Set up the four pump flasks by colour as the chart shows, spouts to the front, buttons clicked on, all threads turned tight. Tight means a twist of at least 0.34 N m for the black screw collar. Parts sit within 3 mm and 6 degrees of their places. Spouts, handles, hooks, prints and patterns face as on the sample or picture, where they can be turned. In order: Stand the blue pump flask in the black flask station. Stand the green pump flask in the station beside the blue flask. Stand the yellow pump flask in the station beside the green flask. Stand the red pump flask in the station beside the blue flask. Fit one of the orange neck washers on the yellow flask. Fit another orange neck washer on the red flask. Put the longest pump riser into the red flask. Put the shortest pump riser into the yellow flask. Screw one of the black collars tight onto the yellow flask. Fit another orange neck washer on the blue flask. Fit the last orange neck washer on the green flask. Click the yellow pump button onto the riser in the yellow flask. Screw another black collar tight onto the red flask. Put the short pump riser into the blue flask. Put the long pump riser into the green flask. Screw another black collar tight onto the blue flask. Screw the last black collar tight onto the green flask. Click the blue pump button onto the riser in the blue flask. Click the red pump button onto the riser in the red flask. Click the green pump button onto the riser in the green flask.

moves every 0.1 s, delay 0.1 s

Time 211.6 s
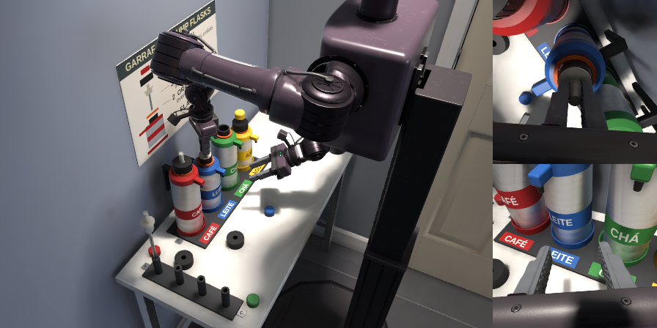C542 R505743509413549501501500600050e607671557 L470720508500600500457500590012e468607446

hold
hold
L501499498500500500515
hold
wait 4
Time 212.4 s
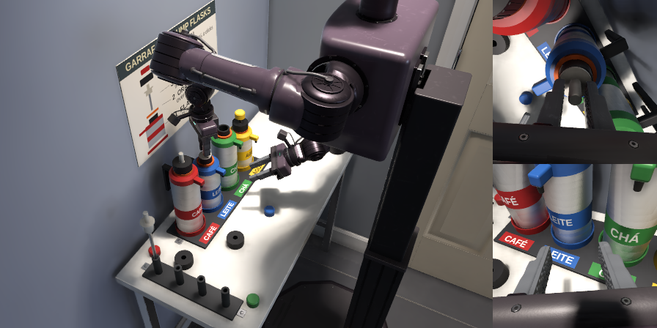C542 R505743509413549501501500600050e607671557 L470720508500600500457500590027e468607446

hold
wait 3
L500491499
L500481498500499500508
L499473493501498500500
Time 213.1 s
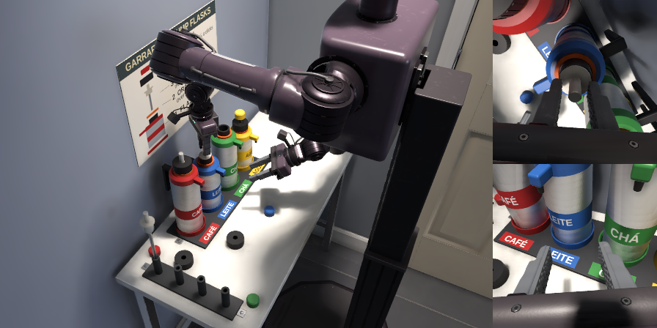C542 R505743509413549501501500600050e607671557 L470717508500600500456500590027e468606446

L497469486501498500500
L492468476500497500500
L488469467500496500500
L485472462500497500500
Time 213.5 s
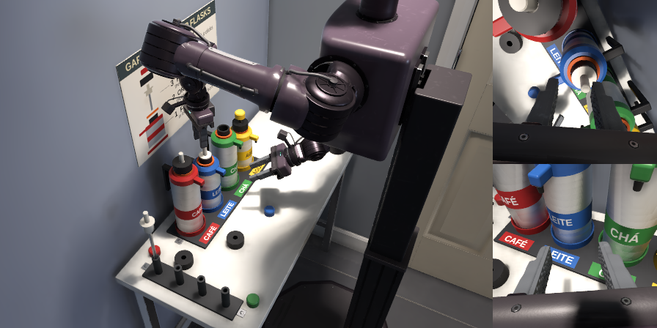C542 R505743509413549501501500600050e607671557 L468706502500600501453499588035e466598437

L483476459500498500500e498481462
L481482458499497500500
L480487458499496500500
L479494457500496499500
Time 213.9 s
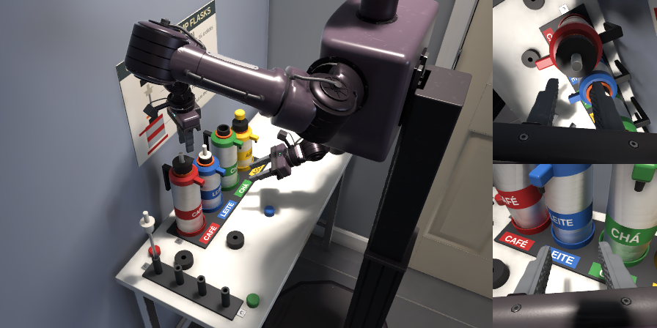C542 R505743509413549501501500600050e607672557 L459695483499600500449499586035e465590419

L479501456500496499500e499507460
L479506456500495500500e500513462
L480510455499494501500e502513465
L481512457499494500500e503516466
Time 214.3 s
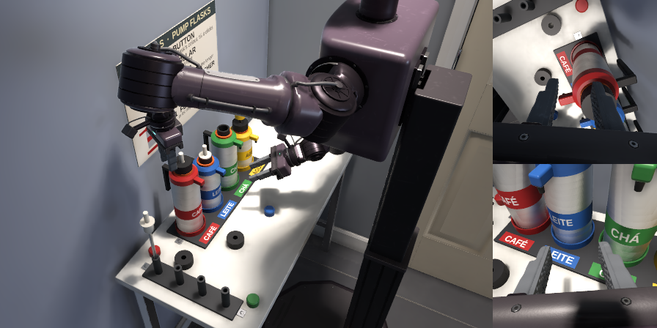C542 R505743509413549501501500600050e607671557 L451695466500600501444500583035e465592401

L482513458500494500500e505518466
L482515459500493500500
L482514462500492500500e506515477
L486511470500493501500e505515482
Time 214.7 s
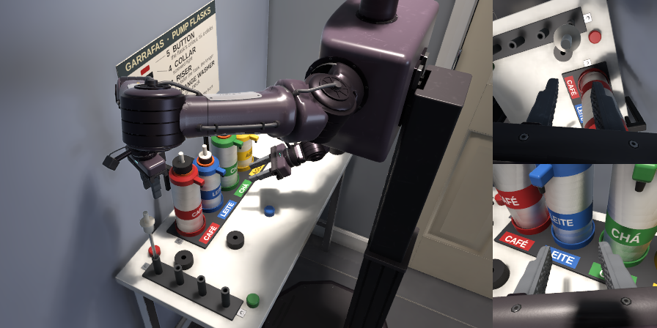C542 R504743509413549501501500600050e607671557 L441702445501600501434500576035e467598386

L491508480499496501500e503511489
L496503490499498500500
hold
hold
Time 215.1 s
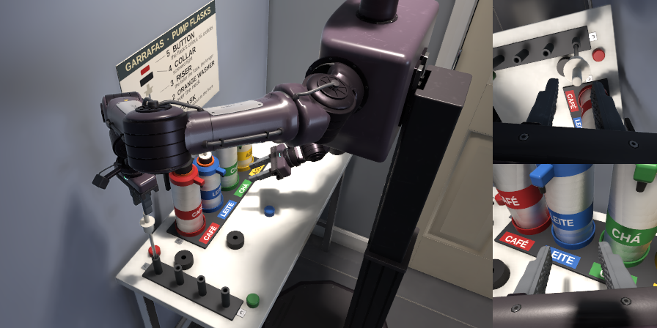C542 R504743509413549501501500600050e607671557 L437705437500600500430500572035e469603379

hold
hold
hold
L502500501
L502500502
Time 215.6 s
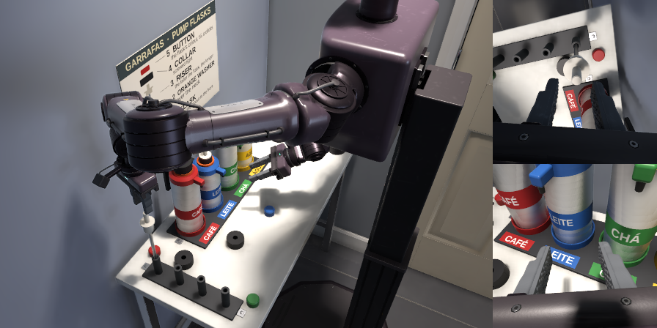C542 R504743509413549501501500600050e607671557 L437705438500600500430500572035e469603379

hold
hold
hold
L501507501
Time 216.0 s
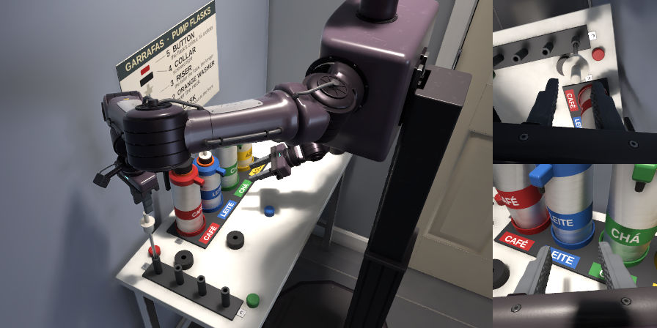C542 R504743509413549501501500600050e607671557 L437705438500600500430500572035e469603380

L501515502
L501520502
L501522501
L501518500
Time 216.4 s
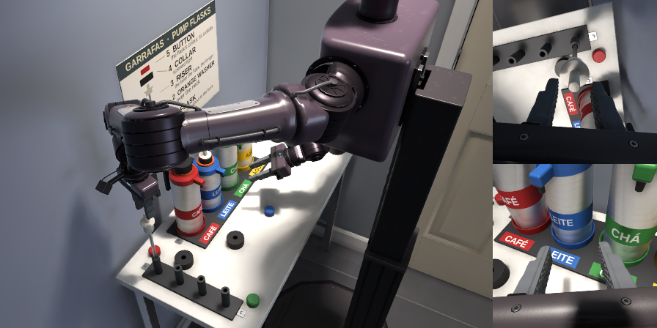C542 R504743509413549501501500600050e607671557 L437713439501600500430500572035e468605382

L501512500
L501506500
hold
hold
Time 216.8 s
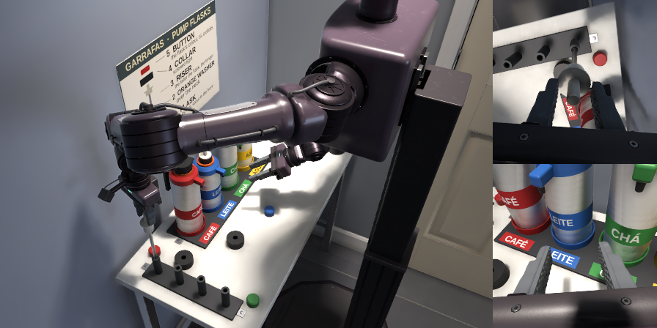C542 R504743509413549501501500600050e607671557 L437718439500600500430500572035e467608384

L502498500500500501465
hold
L501499500
hold
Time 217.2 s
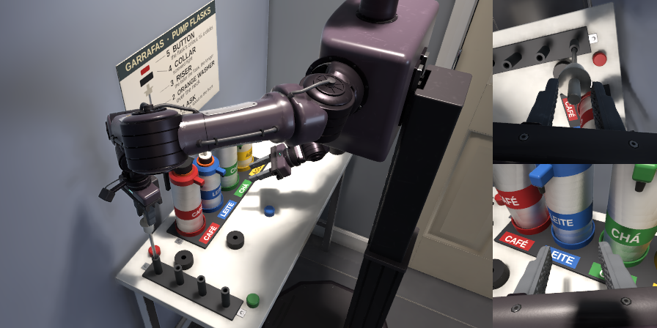C542 R504743509413549501501500600050e607671557 L437717439500600500430500572035e467608383

hold
hold
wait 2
L502498500
L502490500
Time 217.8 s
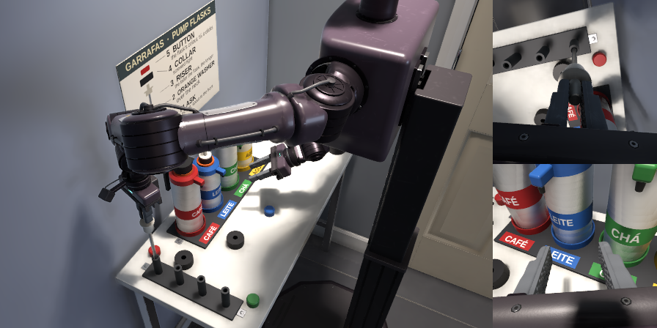C542 R504743509413549501501500600050e607671557 L437717439500600500430500572012e467608383

L501479500
L501470500
L502465500
L503468500500499500500
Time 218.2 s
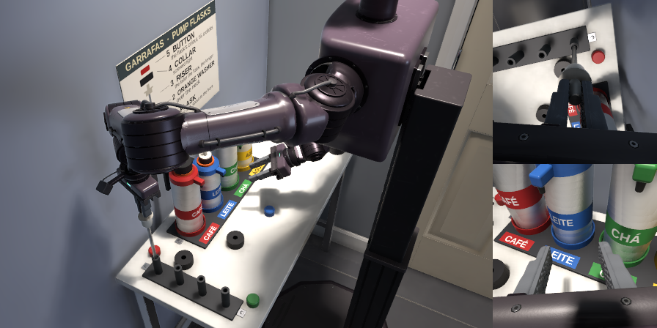C542 R504743509413549501501500600050e607671557 L437710439500600500430500572012e468605381

L503475501500497500500
L506483503500492499500e501492501
L509487505500487499500
L512488507500485500500
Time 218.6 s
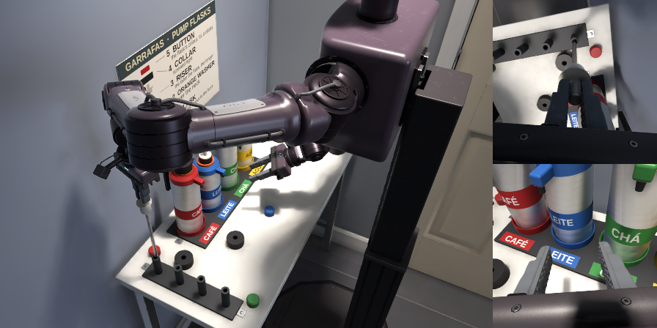C542 R505743509413549501501500600050e607671557 L438699439500600500426500567012e470601379

L516487508500483500500
L522484511500482500500
L526482514500483500500
L529480518500483500500
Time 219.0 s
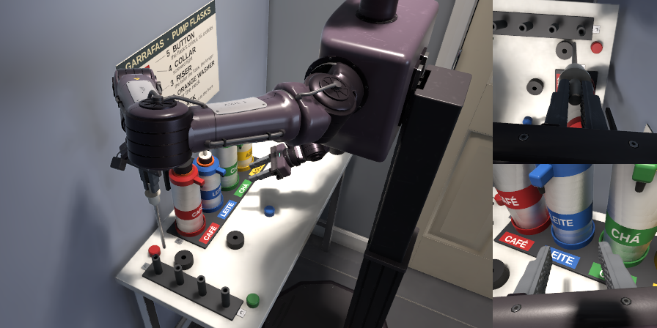C542 R504743509413549501501500600050e607671557 L445693443500600500411500546012e471600378

L530479520500482500500e498485511
L532478522500482500500e498480515
L532477523500482500500e498478518
L532478523500482500500e499477521
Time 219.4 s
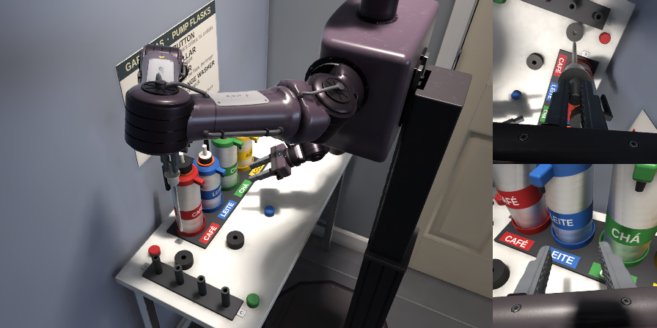C542 R504743509413549501501500600050e607671557 L457684452500600500402499521012e470594382

L531479525500482500500e500475524
L529480526500482499500e501476527
L526480526500482499500e500481527
L523482527501482500500e500485526
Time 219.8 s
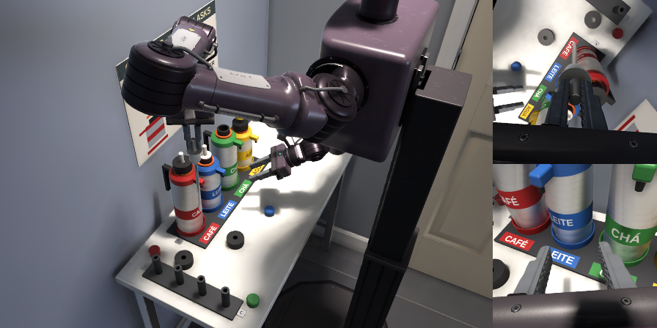C542 R505743509413549501501500600050e607672557 L470675463500600500400500494012e470583392

L519484528501482500500e504481529
L515485528500483500500e504483530
L513485529500483500500e502490529
L511487529500482500500e501494528
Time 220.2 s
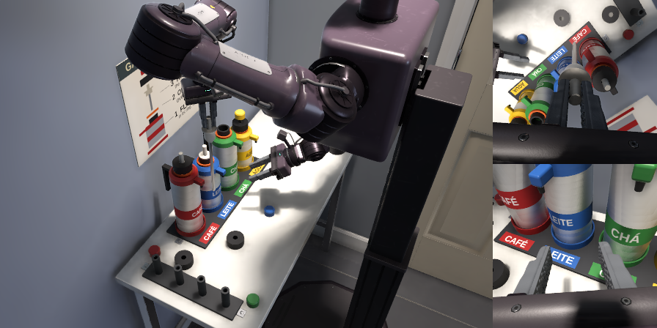C542 R504743509413549501501500600050e607671557 L479667475500600500405500468012e471576404

L508488529500482500500e505490529
L506488531501482500500e509486529
L505488532501482500500e509490529
L504488532500483500500
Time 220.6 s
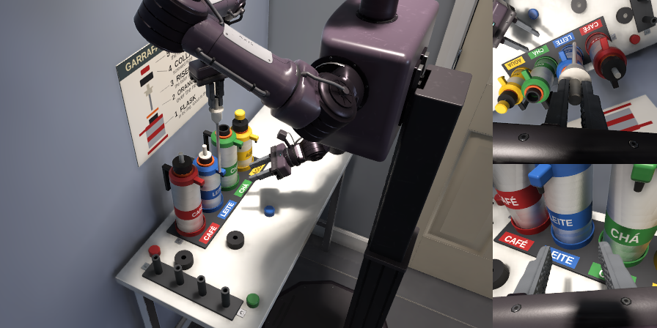C542 R504743509413549501501500600050e607671557 L482662489500600500418500443012e474571417

L503489533500483500500
L503490536501482500500e510498533
L503491537501482500500e516494535
L501491539500483500500e518496537
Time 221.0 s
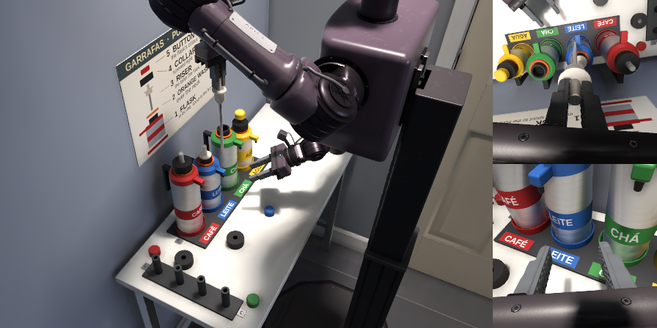C542 R505743509413549501502500600050e607671557 L483658504500600500436500423012e478570431

L501492541500483500500
L501493541501483501500
L501494539501483501500e524503537
L500495530500487500500e524501530
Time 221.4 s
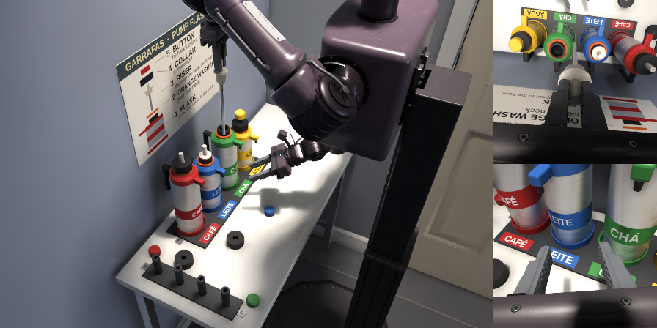C542 R505743509413549501501500600050e607671557 L484654523500600500459500409012e485570448

L500495520501492500500
L500497508501496500500
hold
hold
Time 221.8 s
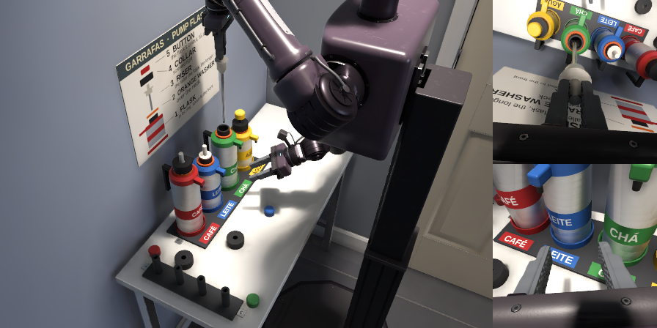C542 R505743510413549501501500600050e607671557 L484653534500600500472500404012e493570457

L501499498
L502501499
L501509499
L500519498
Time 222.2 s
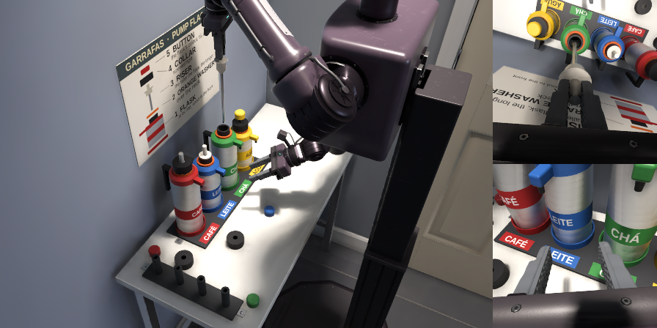C542 R505743509413549501501500600050e607671557 L483653533500600500472500404012e493571457

L499532497
L499542497
L500547498
L501549498
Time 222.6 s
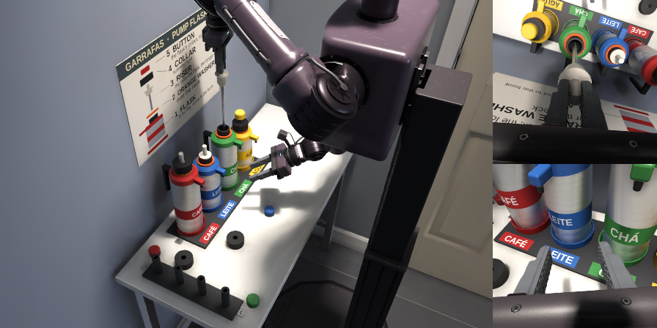C542 R505743509413549501501500600050e607671557 L483666533500600500472500404012e488577459

L501549498
L501548499
L501547499
L500544498
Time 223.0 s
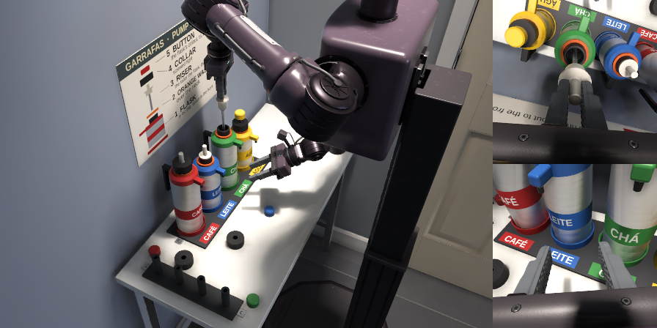C542 R505743509413549501501500600050e607671557 L483689533500600500472500404012e484590463

L500533498e498526507
L500523498e498521504
L501516498e499516503
L501512498e500513503
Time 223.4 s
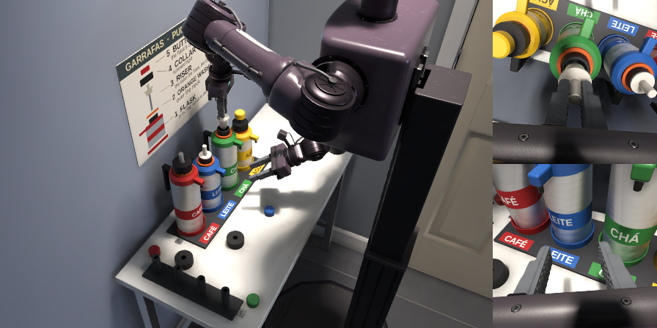C542 R505743509413549501501500600050e607671557 L483704533500600500472500404012e483600465

L501511498e500514503
L501512498e499515502
L500511498e499514501
L500510498500499500500e501513502
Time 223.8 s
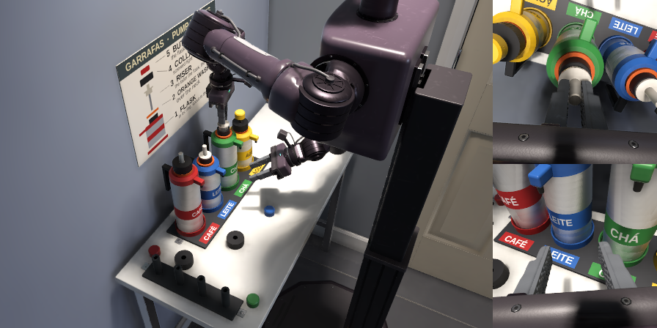C542 R505743509413549501501500600050e607671557 L483710533500600500472500404012e482606466

hold
L501500499
hold
hold
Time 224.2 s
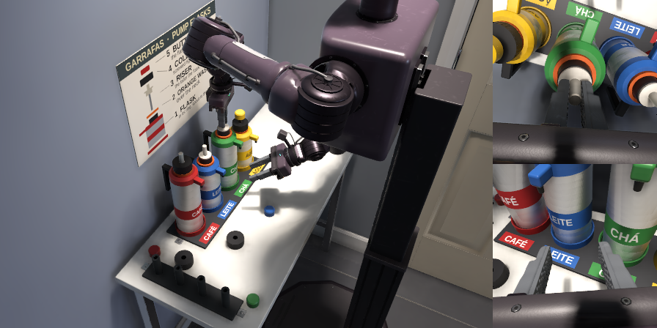C542 R505743509413549501501500600050e607671557 L483713533500600500473500404012e482609466

L501500498500500500516
hold
hold
hold
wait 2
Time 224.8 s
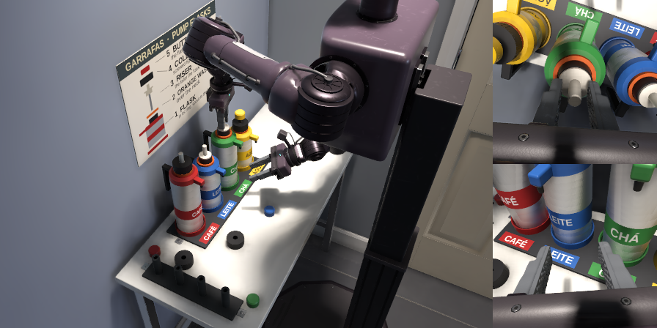C542 R505743509413549501501500600050e607671557 L483713533500600500473500404028e482609466

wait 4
L500499497
L499499497
hold
hold
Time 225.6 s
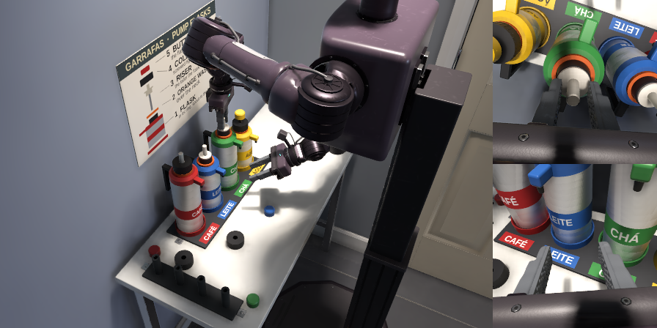C542 R505743509413549501501500600050e607671557 L483713533500600500473500404028e482609466

L501499498
L501498498
L501489498
L501480497500500500540
L501476492500497500540
L503478485500494500540
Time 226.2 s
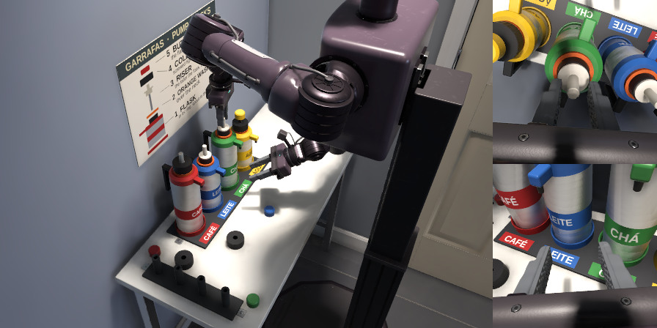C542 R505743509413549501501500600050e607671557 L483709533500600500473500404028e481606465

L505481470500490500539
L508486456500487500500
L508492449500486500500
L508498447500486500500
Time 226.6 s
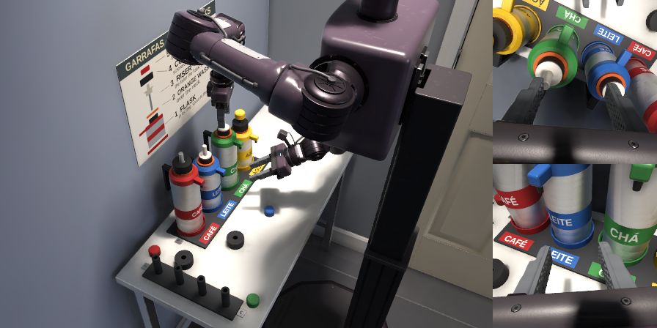C542 R505743509413549501501500600050e607671557 L485701521500600500487500401068e473601454

L507505447500486500500e482500461
L507510448500486499500
L505515449500485499500
L502520450499484500500
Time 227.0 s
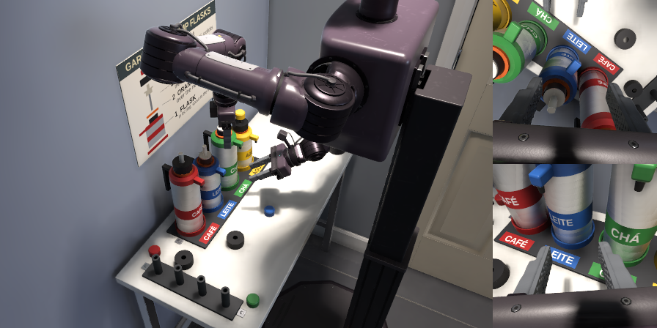C542 R505743509413549501501500600050e607671557 L488702498500600501509501400069e465601435

L500524452499483500500
L498526454500483500500
L496529456500483500500e496514464
L494531459500483500500
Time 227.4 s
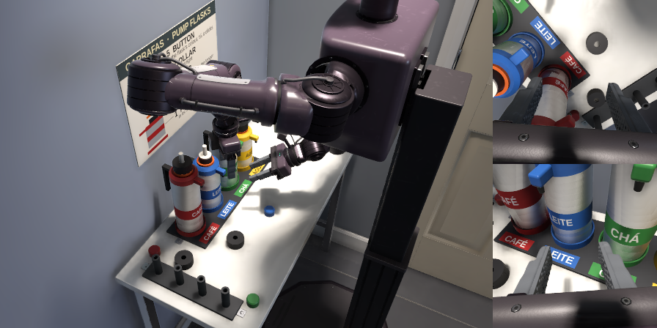C542 R505743509413549501501500600050e607671557 L488713477500600500534501406069e461608418

L491533462500482500500
L488534465500482500500
L484535469500482500500e506526468
L481536473500482500500e507526472
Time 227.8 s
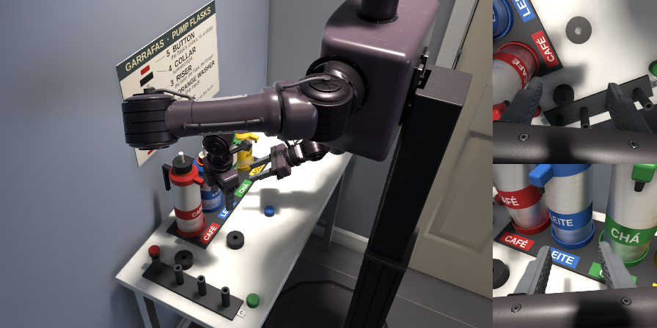C542 R505743509413549501501500600050e607671557 L484727461500600500558500419069e461616403

L477537476500483500500e507522480
L473538481500483500500e508525483
L471539487500484500500
L469539492500485501500
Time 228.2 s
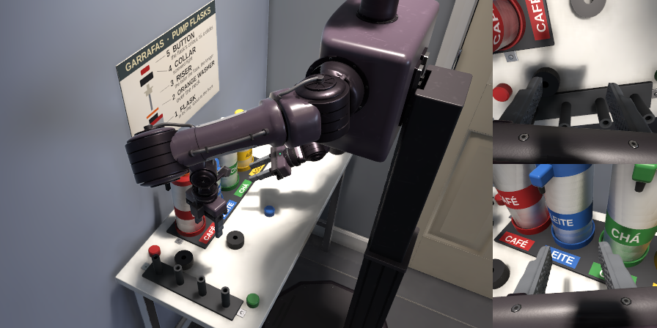C542 R505743509413549501501500600050e607671557 L473744450500600500578500437069e464627393

L467537497500486501500
L469536498500487500500
L476528499501490500500
L484518500501493501500
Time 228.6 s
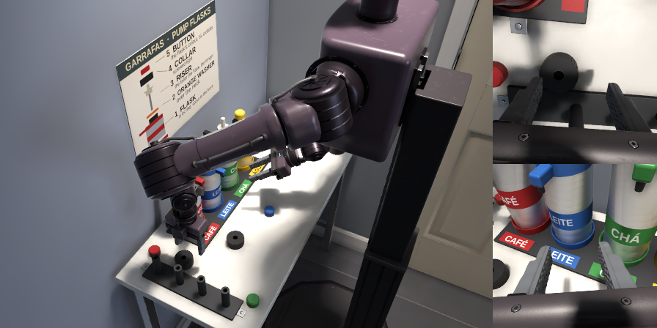C542 R504743509413549501501500600050e607671557 L459762448500600500590500456069e466637397

L492508500
hold
hold
hold
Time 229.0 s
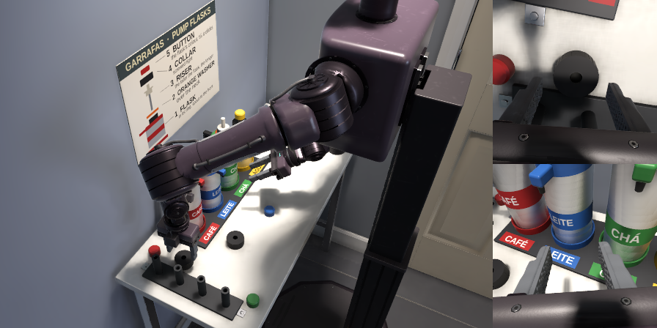C542 R504743509413549501501500600050e607671557 L454767448500600501592500462069e466640399

hold
hold
L501500500
L501500501
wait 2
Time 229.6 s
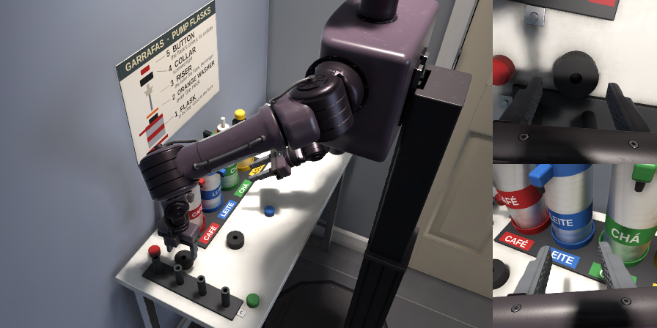C542 R504743509413549501501500600050e607671557 L454767448500600501592501461069e466640400

hold
L501504501
R501499499 L502510503
R501499498 L502513502
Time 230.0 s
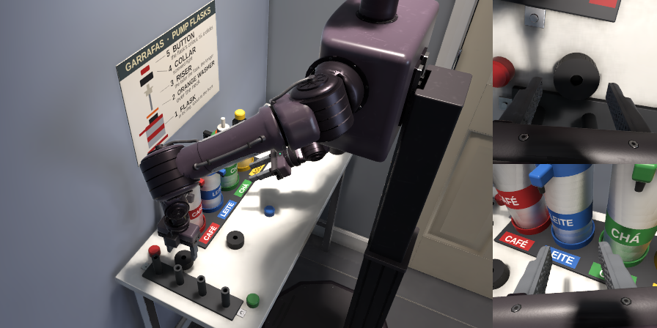C542 R504743509413549501501500600050e607671557 L454768448500600501592501461069e467641400

L502513501
R501500498 L502511500
L502508500499500500460
R501499498 L501504500500500500460
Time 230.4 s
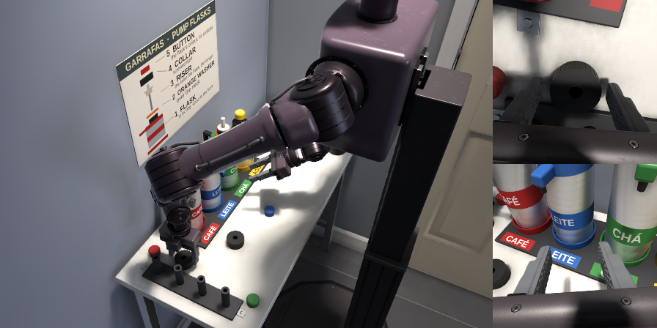C542 R504743508413549501501500600050e607672557 L455774449500600500592500461069e468645403

R501498498 L501499500500500500460e499498504
R498496497500503500500 L500491499
R494494495500506500500 L501481500500499500460
R489490491500510501500 L502469500500495500490
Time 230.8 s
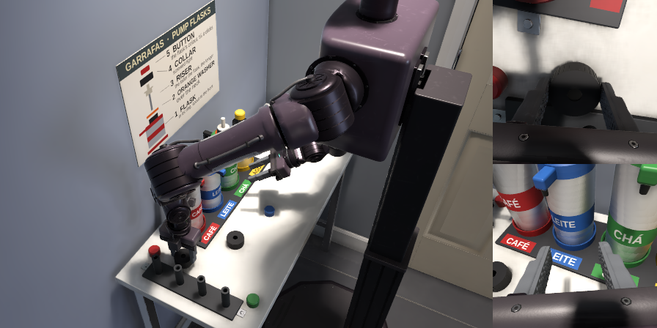C542 R504743508413549503503500600050e607672556 L455773449500600500592500461053e467644404

R486486489500513501500 L504460501500491500490
R484484488500515500500 L505454502500488500490e496477482
R484483488500516499500 L507452504500485500500e497477483
R484483488500516500500 L509451507500484500500e498479486
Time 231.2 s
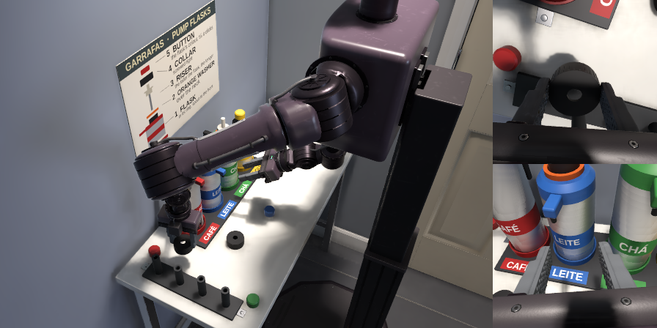C542 R497736503415548521524500597050e603680544 L456754450499600500597501476053e466635396

R484485489501514500500 L512452508499485500500
R487489492501511500500 L514452510499485499500
R488494497500508500500e488507472 L515453512500485499500
R486502504500505500500e494504481 L517454515500485500500
